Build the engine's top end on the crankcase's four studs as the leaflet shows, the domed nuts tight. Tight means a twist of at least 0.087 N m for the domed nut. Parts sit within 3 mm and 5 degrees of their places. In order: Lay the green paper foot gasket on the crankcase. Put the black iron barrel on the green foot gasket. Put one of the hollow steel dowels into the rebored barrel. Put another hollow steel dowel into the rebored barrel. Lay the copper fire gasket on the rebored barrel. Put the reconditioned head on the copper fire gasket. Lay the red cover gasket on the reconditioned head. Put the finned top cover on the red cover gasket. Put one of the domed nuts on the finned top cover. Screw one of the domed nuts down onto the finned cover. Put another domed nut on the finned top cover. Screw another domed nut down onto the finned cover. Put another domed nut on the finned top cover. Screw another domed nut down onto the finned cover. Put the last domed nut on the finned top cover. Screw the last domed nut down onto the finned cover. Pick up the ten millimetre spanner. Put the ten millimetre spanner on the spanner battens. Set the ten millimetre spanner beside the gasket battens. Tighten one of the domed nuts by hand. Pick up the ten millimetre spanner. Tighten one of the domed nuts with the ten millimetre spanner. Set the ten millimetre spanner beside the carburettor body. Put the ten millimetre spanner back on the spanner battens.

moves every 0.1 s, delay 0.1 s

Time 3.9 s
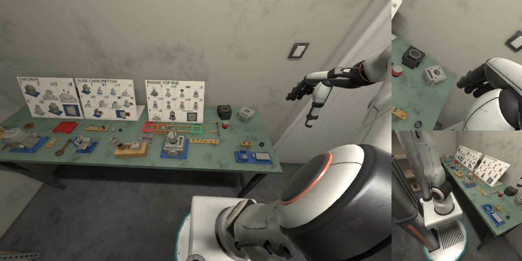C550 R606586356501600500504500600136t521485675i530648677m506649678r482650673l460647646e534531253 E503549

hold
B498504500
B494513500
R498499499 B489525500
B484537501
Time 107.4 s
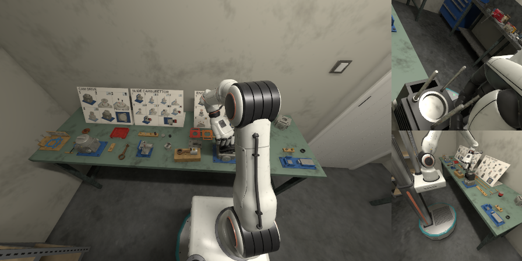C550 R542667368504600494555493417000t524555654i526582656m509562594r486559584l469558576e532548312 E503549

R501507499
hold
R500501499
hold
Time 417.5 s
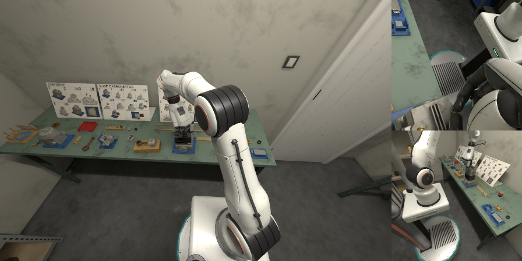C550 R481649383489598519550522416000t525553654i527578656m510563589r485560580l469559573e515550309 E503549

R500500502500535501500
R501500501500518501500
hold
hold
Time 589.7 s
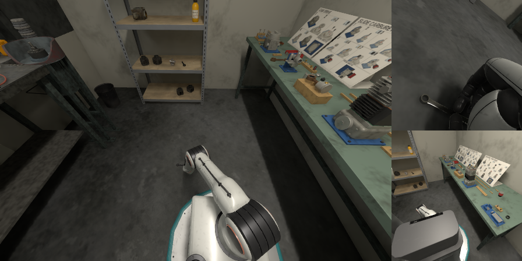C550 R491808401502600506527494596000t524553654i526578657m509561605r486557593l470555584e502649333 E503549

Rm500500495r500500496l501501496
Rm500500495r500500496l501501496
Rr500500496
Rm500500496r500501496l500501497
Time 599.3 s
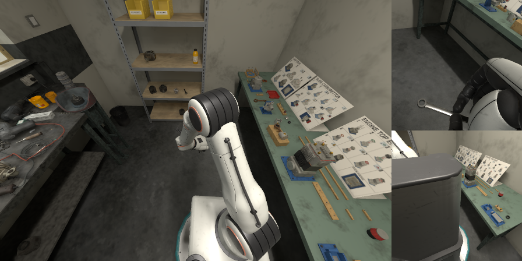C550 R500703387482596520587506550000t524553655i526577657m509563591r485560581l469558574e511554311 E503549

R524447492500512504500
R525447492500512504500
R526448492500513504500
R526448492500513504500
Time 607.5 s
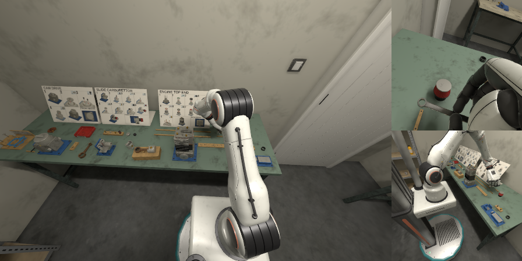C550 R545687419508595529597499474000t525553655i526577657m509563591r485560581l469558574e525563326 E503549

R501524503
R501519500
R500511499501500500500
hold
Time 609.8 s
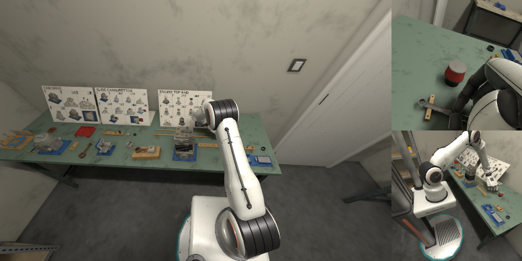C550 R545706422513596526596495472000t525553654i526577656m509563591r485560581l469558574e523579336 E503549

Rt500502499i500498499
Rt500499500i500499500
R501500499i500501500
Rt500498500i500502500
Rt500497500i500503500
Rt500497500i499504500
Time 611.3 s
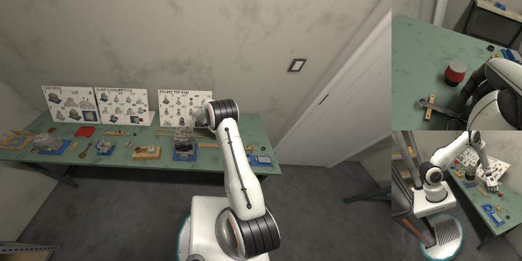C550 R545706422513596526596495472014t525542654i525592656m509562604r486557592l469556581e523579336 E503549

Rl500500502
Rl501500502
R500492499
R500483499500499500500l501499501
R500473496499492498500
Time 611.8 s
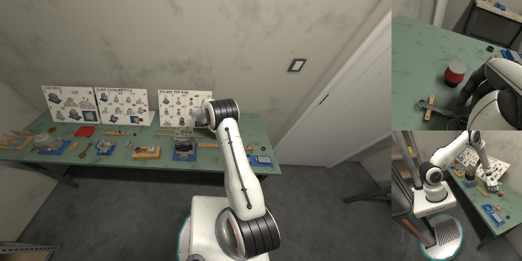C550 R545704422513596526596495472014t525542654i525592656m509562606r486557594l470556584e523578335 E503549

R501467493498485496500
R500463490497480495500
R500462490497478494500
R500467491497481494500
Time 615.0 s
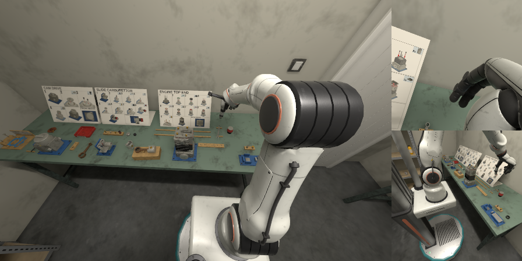C550 R545645420491599515537490592066t521518677i534604678m509606678r486557594l470555584e542535289 E503549

R500498500500491501500t500511500i500488500m500488500
R501498500499491500500t500511500i500494500m500495500
R500498500499491500500t500512500i500496500m500495500
R500499500500491500500t500512500m500497500
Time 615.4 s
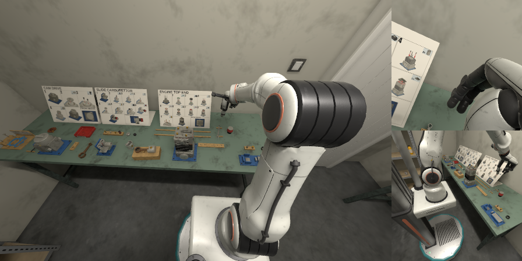C550 R545644421489599512524491597041t521530677i534591678m509594678r486557594l470555584e543536289 E503549

R500499500500490500500t500502499i500498499m500498499
R500499500499488499500t501508498i499495498m500494498r500500497l500500499
R501499501499486499500t500504500i500501500m500499500r500500499l500500501
R500500501499484499500t500505499i500499500m500499500l501500500
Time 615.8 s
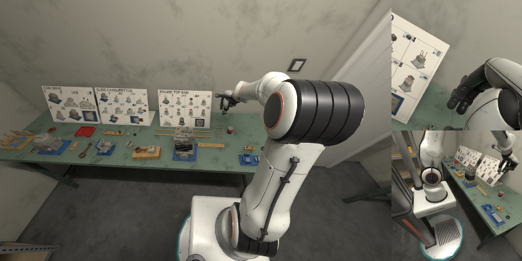C550 R545644421489599509507492599028t522539676i533587677m509589677r486557593l470555584e545536291 E503549

R500503501499481499500t500510498i500496499m500497499r500501497l501501498
R500505502499478499500t500499500i500501500m500501500r500500499l501500499
R500510503499473499500t500500501i500501500m500500501r500500501l500500501
R500514503499469498500t499496502i500505501m500503501
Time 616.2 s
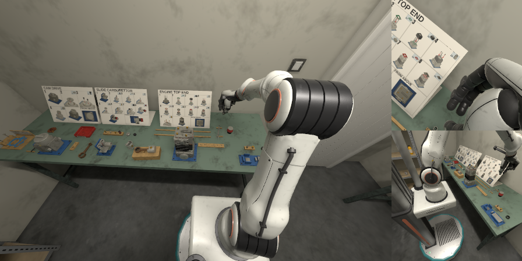C550 R545646422490599504477494597021t522545675i533587677m509588677r486557591l470556583e548539296 E503549

R500523503499464498500
R500531503500461497500m500501500
R500543503500460497500
R499550502501460497500
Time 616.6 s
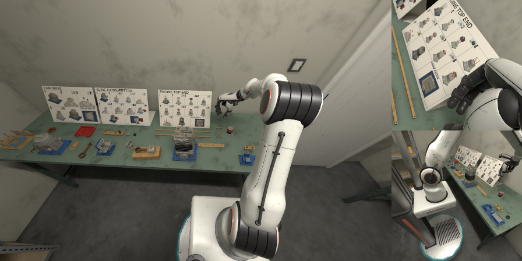C550 R545658424496600500429497570026t521543677i533590678m509590678r486557593l470555585e553549311 E503549

R499555501501466498500
R500554500500475499500
R500545499500483499500
R500533499500490499500
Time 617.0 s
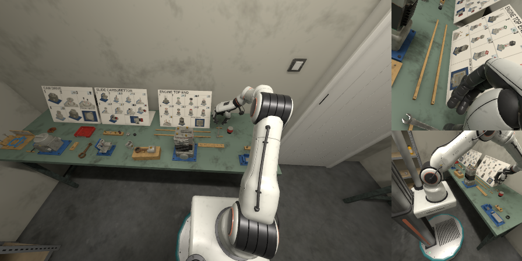C550 R545681425499600499405500531026t521543677i533590678m509590678r486557594l470556585e558568329 E503549

R500517499501495500500
R500506499
hold
hold
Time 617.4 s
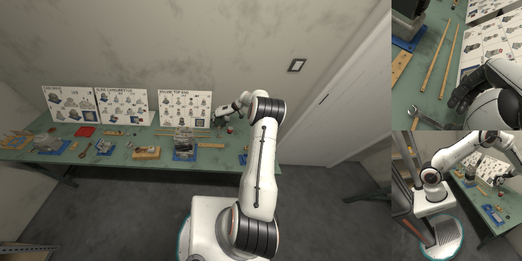C550 R545687425500600500403500524026t521543677i533590678m509590678r486557594l470556585e559574333 E503549

R501510499t500502500m500499500
R502522498500501500500m499500500
R502529498t501507498i500498499m500497499r500500499l500500499
R502527498500501500500t500501500i500501500m500501500r500500501l501500500
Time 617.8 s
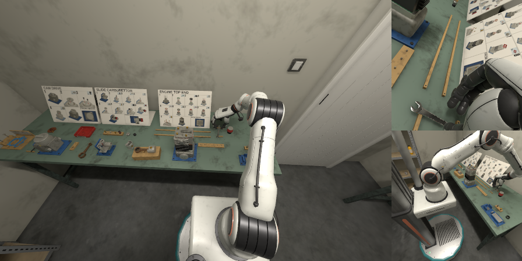C550 R545694425500600500403500525025t521544677i533590678m509590678r486557594l470555585e559577335 E503549

R501520498t500505499i500499500m500498500r500500499l500500499
R501512498t500508498i500497500m500496499r500500496l501501496
R500506499t501514496i499494499m500494498
R500505499t500496501i500500501m500500501r500500502l500500502
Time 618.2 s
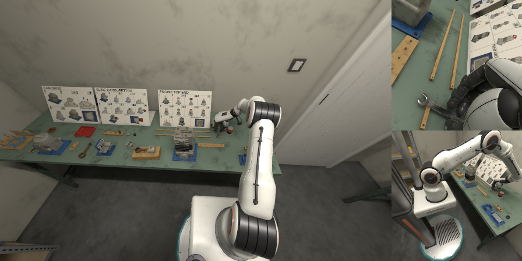C550 R546702425500600500403500526014t522552675i533588677m509586677r486557591l470556582e560582337 E503549

R500503500t500491503i501501501r500500503l500500503
Rt499488503m500503502
R500503499t499490502i501502501r500500501l500500501
Rt498490502i500502501
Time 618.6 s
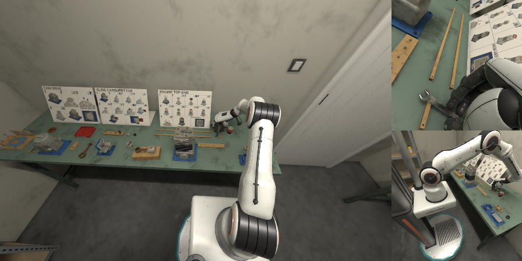C550 R546702425499600500403499526015t523551676i534586678m509587678r486557593l470556584e560582337 E503549

Rt498490502i500503501
R500501498500502499500t498490502m500502501
R500499498500503499500
R500499498
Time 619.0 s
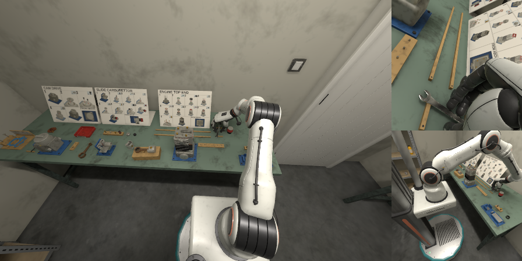C550 R545702425500600500404500528024t521543677i534588678m509588678r486557594l469556585e560581337 E503549

hold
Rt500498500i500499499m500500499
Rt500499500m500499499
Rt501505500i500496500m500496500
Rt501507499i500496500m500495500
Rt501508499i500496500m500495500
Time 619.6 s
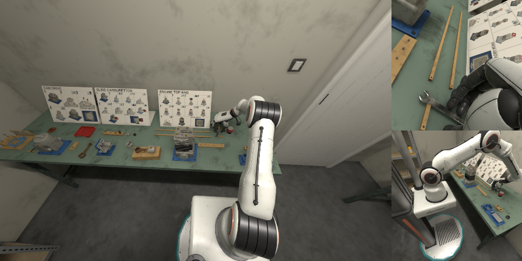C550 R546702425501600500404501528026t520541677i534587678m509587678r486557594l469556585e560580337 E503549

Rt500507500i500494500m500494500
Rt500505500m500495500
Rt500505500i500495500m500495500
Rt500506500i500494500m500494500
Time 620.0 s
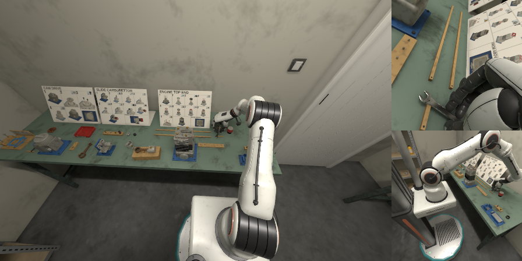C550 R546702425501600500404501528011t521549677i534581678m509580678r486557594l469556585e560580337 E503549

Rt500502499i500499499m500499499
Rt500506498i499498499m500498499r500500499l501500499
Rt501510496i499497498m500497497r500500496l501500496
Rt501511497i499496499
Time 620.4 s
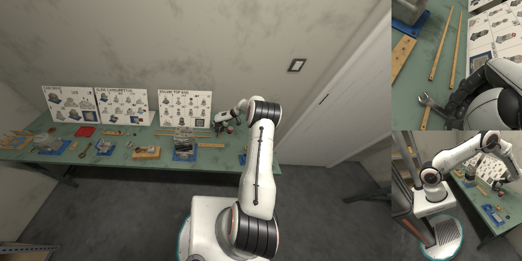C550 R546702425501600500404501528008t521549677i534579678m509579678r486557594l469556585e560580337 E503549

Ri499495498m500495497r500500496l501501496
Rm499495498r500500496l501501496
Rr500500496
Rr500501496l500501497
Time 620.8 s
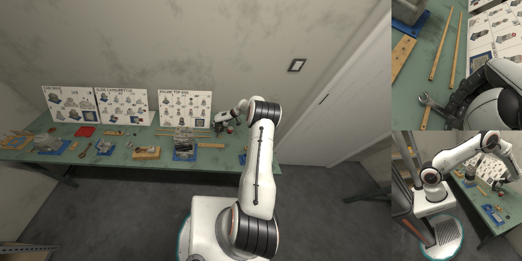C550 R546702425500600500404500528007t521551677i534579678m509579678r486557588l470557580e560581337 E503549

Rm500495498r500501496l500501497
hold
Rr499501496l500501497
hold
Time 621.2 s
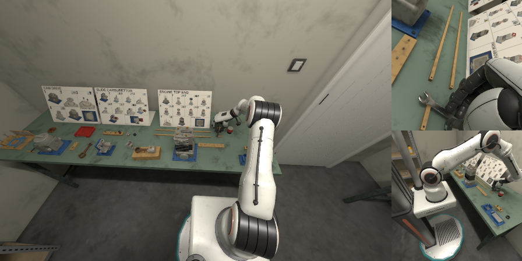C550 R546702425500600500404500528007t521551677i534579678m509579678r487558584l470558576e560581337 E503549

hold
Rt501513496i499493498m499493497r500502498l500501498
Rt501514496
R499496499
R499492499i498493498r499502499
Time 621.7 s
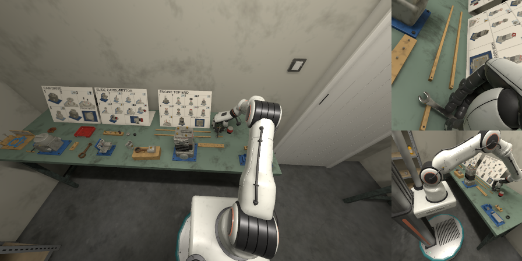C550 R546702425500600500404500528006t521551677i534579678m509578678r486559580l469559572e560581337 E503549

R500487500
R501484499
R500483499
R500484499
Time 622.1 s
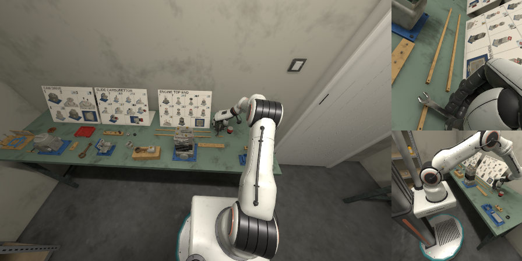C550 R545697425500600500404500528006t521551677i534579678m508578678r485561579l469560572e559578335 E503549

R500489500
R500496499
hold
hold
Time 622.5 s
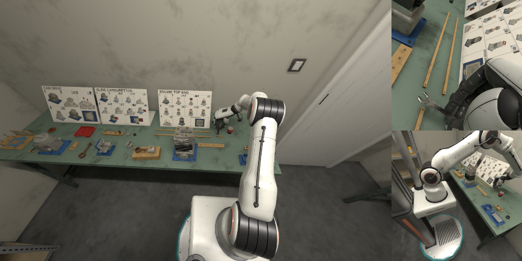C550 R545693425500600500404500529006t521551677i534579678m508578678r485561579l469560572e559576334 E503549

R495488498
R489476497500498501500
R481463496500497500500
R476458494500496500500
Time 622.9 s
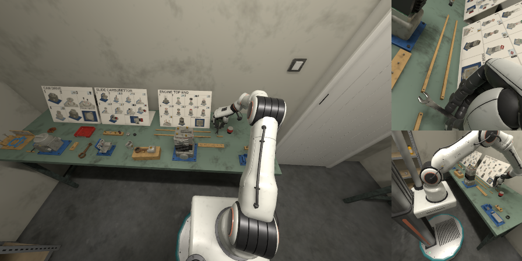C550 R543688424500600500404500527006t521551677i534579678m508578678r485561579l469560572e558573333 E503549

R469454493500495500500
R466455492499495500500
R462457492499494500500
R461459492499494500500
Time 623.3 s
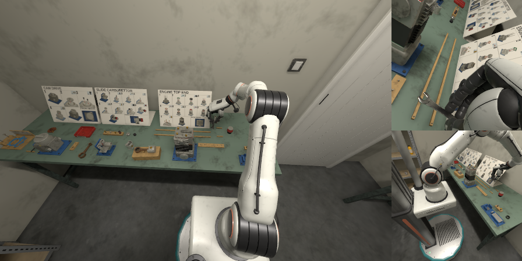C550 R531670422500600501402500521006t521551677i534579678m508578678r485561579l469560572e551563326 E503549

R459460491499494501500
R458462490499493501500
R456465490499493501500
R454468490499493500500
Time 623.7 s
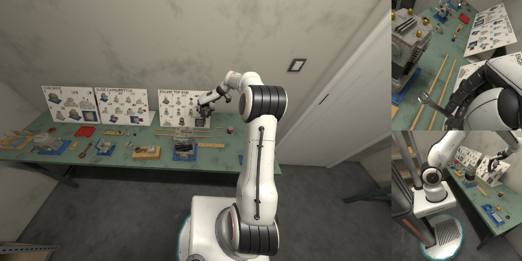C550 R513653418500600500401500511006t521551677i534579678m508578678r485561579l469560572e544556321 E503549

R452472490500492500500
R450476489500492501500
R449483488499492501500
R449489488500492501500
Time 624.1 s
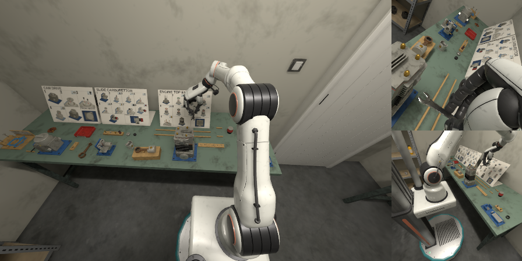C550 R492641413501600500400501500006t521551677i534579678m508578678r485561579l469560572e536554318 E503549

R457502487500494501500
R469512486500496501500
R484515485
R494511485500499501500
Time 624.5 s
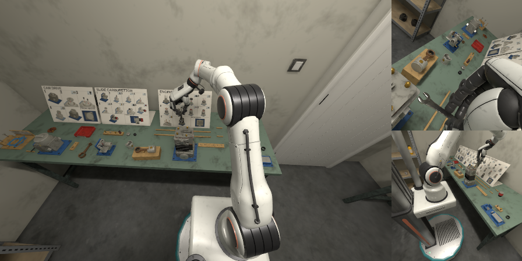C550 R473641408501600500400501490006t521551677i534579678m508578678r485561579l469560572e528554318 E503549

R499505489
R501500495
hold
hold
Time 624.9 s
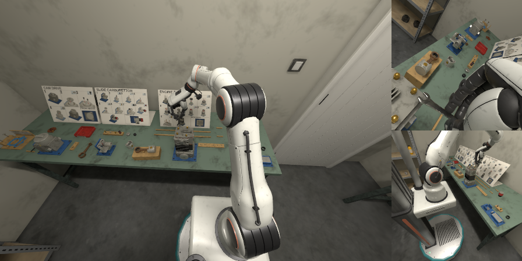C550 R471644404500600500401500489006t521551677i534579678m508578678r485561579l469560572e528553316 E503549

hold
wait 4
R501501497500499500500
R500504495
R499504495500499500500
